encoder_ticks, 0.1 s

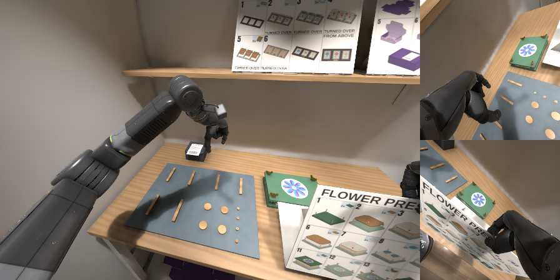R joints 99 100 -59 122 97 -100 28, 280 -440 311, -21 2 -98, 97 -8 -21, 0, tips 13 39 124, 19 51 125, 5 51 124, -12 49 121, -27 49 109. L joints 88 15 -55 87 68 -89 20, 517 -25 308, 0 0 -100, -71 70 0, 40, tips 15 -9 124, 15 -84 125, 6 -44 74, -10 -40 66, -21 -39 60. Torso joints 294. Base. Head 0 30. Camera 102 -3 587, 85 0 -53, 0 -100 0
3169,3182,1377,3432,3156,912,2363,0,13,39,124,19,51,125,5,51,124,-12,49,121,-27,49,109,3044,2215,1424,3037,2826,1034,2275,40,15,-9,124,15,-84,125,6,-44,74,-10,-40,66,-21,-39,60,294,0,0,2048,2049,2385

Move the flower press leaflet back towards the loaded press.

3163,3188,1367,3435,3154,930,2354,0,14,63,113,20,36,118,5,46,121,-11,46,120,-28,49,109,3044,2215,1425,3038,2826,1034,2275,40,15,-9,124,15,-83,125,6,-43,74,-10,-40,66,-22,-39,60,294,0,0,2048,2049,2385
